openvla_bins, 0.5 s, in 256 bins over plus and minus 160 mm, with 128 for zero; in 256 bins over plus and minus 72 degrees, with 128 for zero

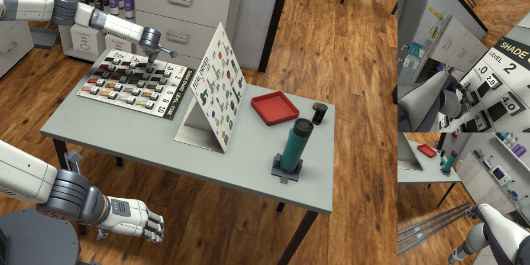R -149 213 803, -9 68 72, 96 -13 25, 96, tips 15 -12 123, 21 106 124, 4 106 125, -13 107 122, -28 104 102. L -208 -296 1611, -34 59 73, -26 68 -68, 12, tips 15 -28 124, 15 -65 125, 7 -45 63, -10 -42 56, -22 -42 51. Base. Camera 1827, 9 -69 -72

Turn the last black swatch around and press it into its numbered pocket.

128 128 128 128 128 128 255 128 128 128 128 128 128 128 128 128 128 128 128 128 128 128 130 135 136 127 133 133 0 129 125 127 129 131 126 128 128 128 128 128 128 128 128 128 128 128 128
